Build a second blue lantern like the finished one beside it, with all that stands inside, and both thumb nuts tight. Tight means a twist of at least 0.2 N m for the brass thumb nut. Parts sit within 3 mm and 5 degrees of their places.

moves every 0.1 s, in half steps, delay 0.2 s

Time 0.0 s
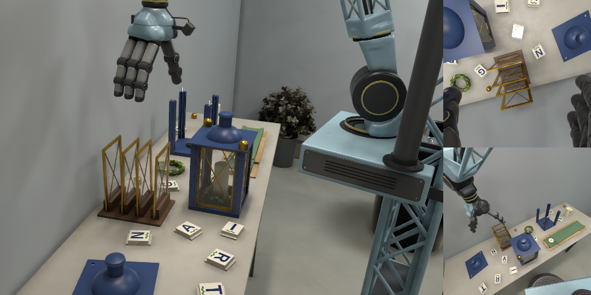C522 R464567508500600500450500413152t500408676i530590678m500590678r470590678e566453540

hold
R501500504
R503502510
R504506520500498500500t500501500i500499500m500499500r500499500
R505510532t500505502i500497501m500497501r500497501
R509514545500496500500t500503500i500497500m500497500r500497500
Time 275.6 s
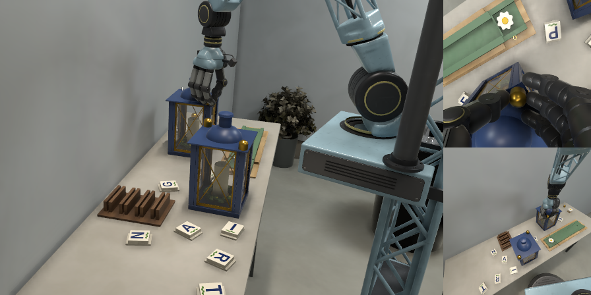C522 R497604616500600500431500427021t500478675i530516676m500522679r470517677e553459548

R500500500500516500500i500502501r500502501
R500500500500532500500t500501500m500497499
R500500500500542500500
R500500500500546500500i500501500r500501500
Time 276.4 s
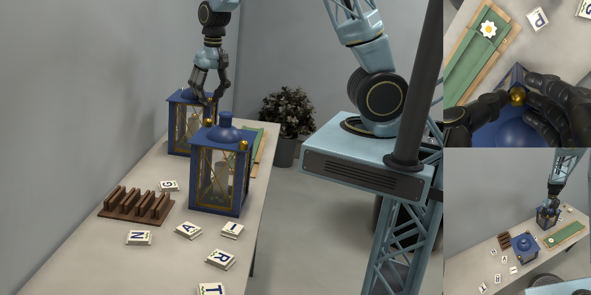C522 R497604615500600500407500462023t500476676i530518678m500522679r470520678e550460545

Rt500505499i500499500m500496499r500499500
Rt500507498i500497499m500494498r500497499
Rt500506498i500498499m500495498
Rt500501500i500500499m500498500r500500499
R500500500t500498500i500502501m500501500r500502501
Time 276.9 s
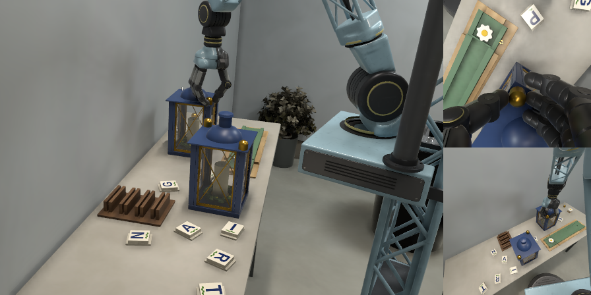C522 R497604615500600500405500469022t500477675i530518677m500522679r470520677e549461544

Ri500503501r500503501
Rt500498500i500503501m500501500r500503501
Rt500498500i500503500m500501500r500503500
Rt500496500i500504500m500503500r500505500
Rt500496500i500505500m500505500r500505500
Rm500504500
hold
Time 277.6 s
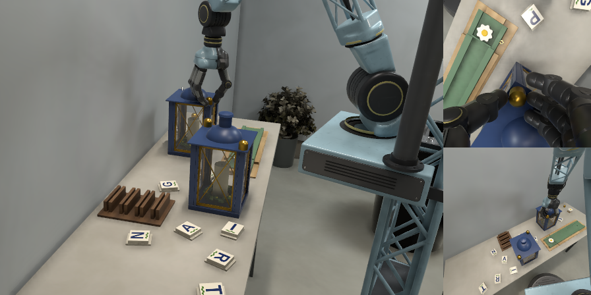C522 R497604615500600500405500469027t500474676i530521678m500524679r470523678e549461544

hold
hold
R500500500500476500500
R500500500500448500500
R500500500500426500500
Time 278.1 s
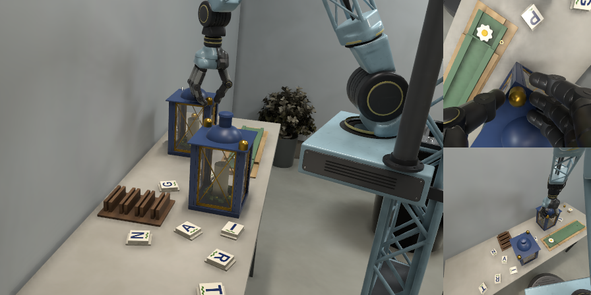C522 R497604615500600500405500469034t500471676i530525678m500528679r470527678e549461544

R501500502500412500500e517494522
R500500500500406500500i500501500
R500500500500408500500i500502500
R500498500500410500500
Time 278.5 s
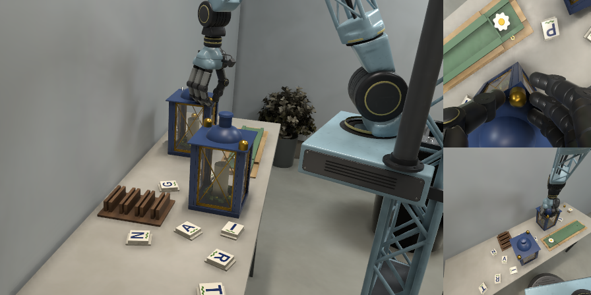C522 R497604616500600500432500426034t500471676i530525678m500528679r470527678e553459548

R500498500500408500500m500500499r500501500
R500500500500420500500t500499500i500501500e513496515
R501500502500444500500
R500500500500468500500
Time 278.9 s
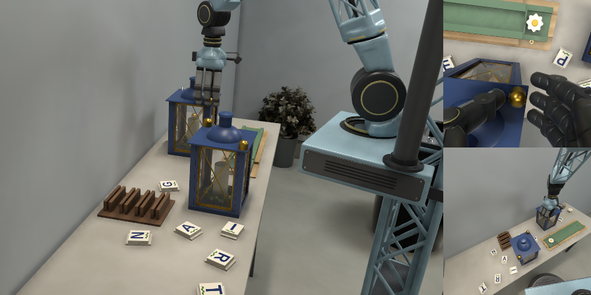C522 R497604615500600500495500400034t500471676i530527678m500528679r470527678e557458554

R500500500501486502500
R502500499
hold
hold
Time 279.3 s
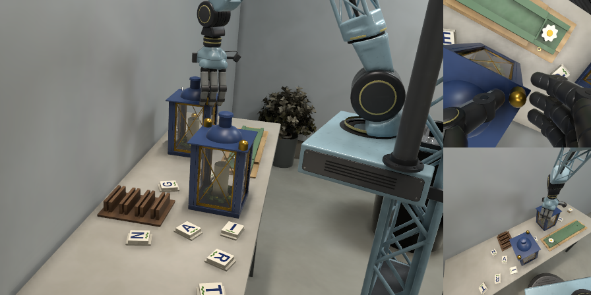C522 R497604616500600500524500403035t500470676i530527678m500528678r470528678e558458555

Rt500503500i500497500m500497500r500497500
Rt500505500i500495500m500496500r500495500
Rm500496500
Rt500505500i500495500m500496500r500495500
Rt500501500i500501500m500499500r500499500
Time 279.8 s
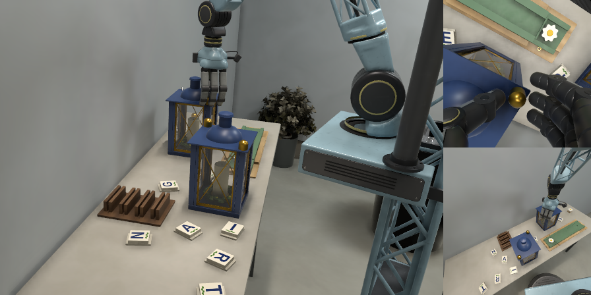C522 R497604615500600500524500403031t500472676i530525678m500526678r470526678e559458555

Rt500505498i500497499m500497499r500497499
Rt500512496i500494498m500494498r500494498
Rt500517493i500491497m500491497r500491497
R500498500500508500500t500515495
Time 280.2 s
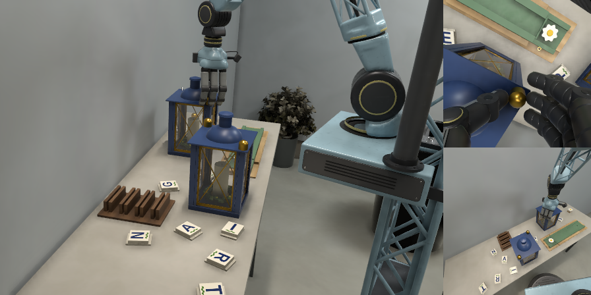C522 R497604615500600500524500403025t500476676i530522678m500523678r470522678e559458555

R499498498499522498500m500491498r500496499
R501498498500536500500t500511496i500499500
R501500498500546500500t500509497i500500501m500491498r500501501
R501500496500550500500t500506498i500502501m500493498r500502501
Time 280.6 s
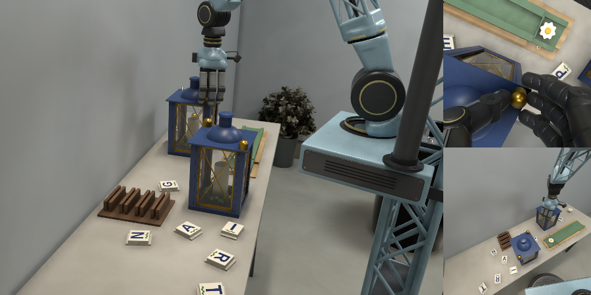C522 R497604616500600500513500401021t500480674i530514675m500524678r470514675e558458555

R499500496500548500500t500505498i500502501m500494498r500503501
R501500496500536500500t500503499i500503501m500495499r500503501
R501500498500518500500t500502499i500503501m500496499r500503501e493502490
Rm500495499
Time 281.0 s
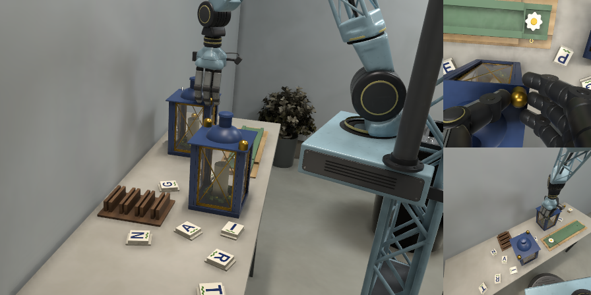C522 R497605616500600500479500402021t500479675i530515676m500523678r470516676e556458553

hold
Rt500504499
R499500498500508500500t500506499i500499500m500494499r500499500
R499500498500524500500
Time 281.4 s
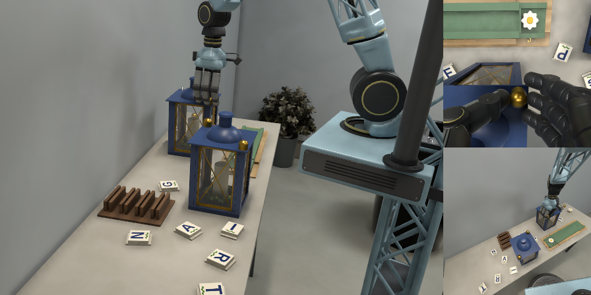C522 R497605616500600500475500403022t500478675i530518677m500523678r470518677e556458552

R500500500500538500500
R500500500500546500500t500505498m500495498
R499500498500548500500t500503499i500501500m500496498r500501500
R499500498500548500500t500501500i500502501m500497499r500502501
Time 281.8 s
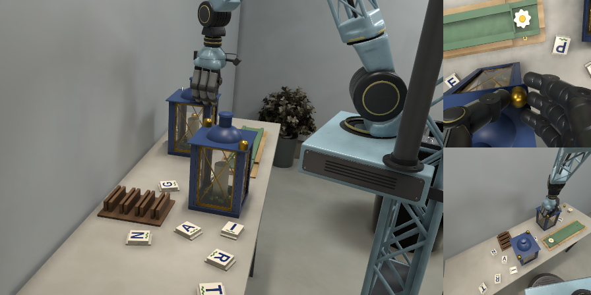C522 R497604616500600500456500410021t500478675i530517677m500523678r470517677e555459551

R499500498500536500500
Rt500501500i500502501r500502501
R500500500500504500500m500498499
hold
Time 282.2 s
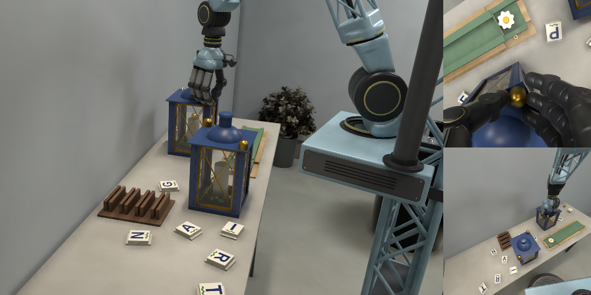C522 R497604616500600500432500427023t500477676i530518678m500523678r470518678e553459549

Rt500501500i500501500m500498500r500501500
R500500500500508500500m500499500
R500500500500524500500r500501500e490504488
R500500500500536500500
R500500500500544500500t500501499
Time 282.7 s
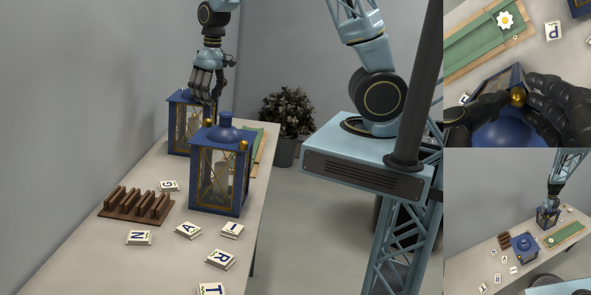C522 R497604616500600500430500429023t500477676i530519678m500523678r470519678e553459548

R502500499500548500500
R502500499500548500500
R499500498500536500500t500502499m500497499
R500500500500518500500t500504499i500499500m500496499r500499500
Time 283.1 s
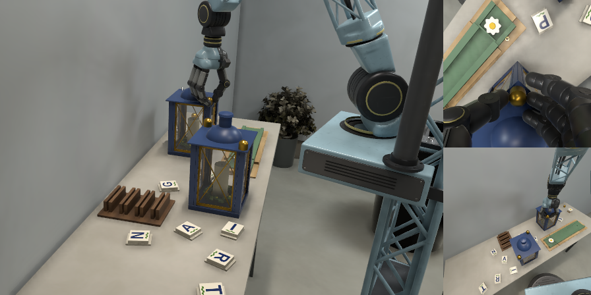C522 R497604616500600500411500454023t500477676i530520678m500523678r470520678e551460545

Rt500505499i500498500r500498500
Rt500506498i500498499m500496499r500498499
hold
Rt500502500m500498500
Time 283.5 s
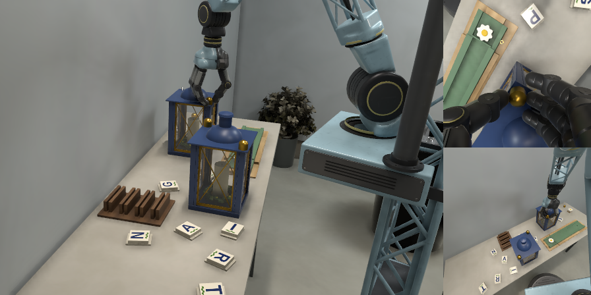C522 R497604616500600500405500470022t500477676i530519678m500523678r470519678e550461544

Rt500499500i500501501m500499500r500501501
Ri500502501m500501500r500502501
Rt500499500i500503501r500503501
Rt500499500m500502500
Rt500498500i500503500r500503500
Rt500494500i500506500m500505500r500506500
Ri500507500m500504500r500507500
Rt500496500m500502500
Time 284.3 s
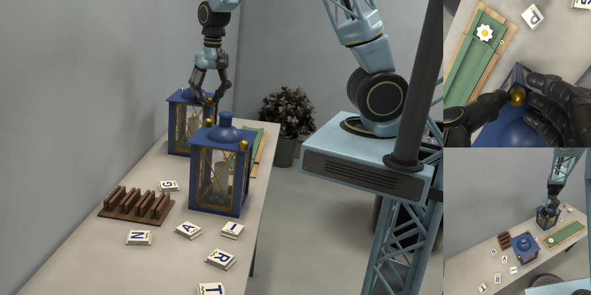C522 R497604615500600500405500469027t500475676i530521678m500525678r470521678e550461544

hold
hold
hold
R500500500500474500500e501498504
R500500500500446500500
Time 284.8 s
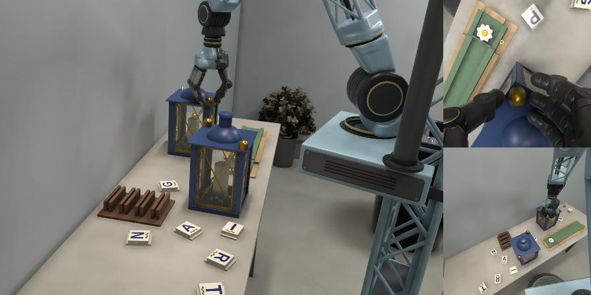C522 R497604615500600500405500470034t500470676i530527678m500528678r470527678e550461544

R500500500500426500500
R501500502500412500500
R501500502500406500500e519494524
R500498500500408500500
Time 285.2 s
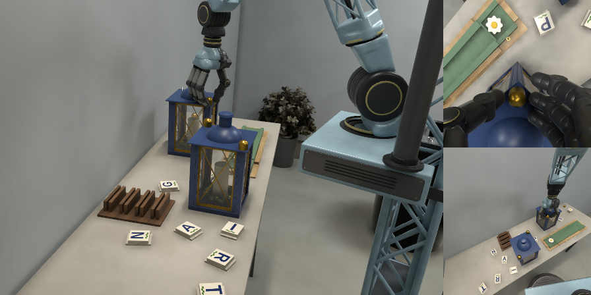C522 R497604615500600500421500439034t500470676i530527678m500527678r470528678e552460547

R500500500500410500500
R501500502500410500500
R501500502498420501500
R500498500500442500500e509498510
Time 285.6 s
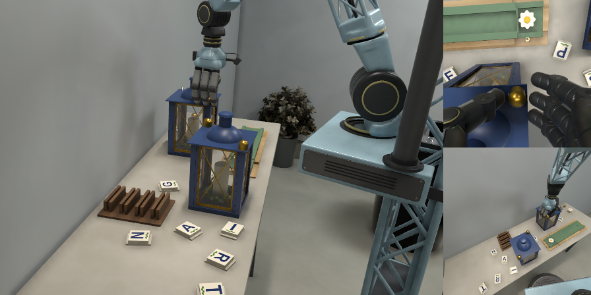C522 R497604615500600501478501402034t500470676i530527678m500527678r470528678e556458552

R499498498500466500500
R499500498
hold
hold
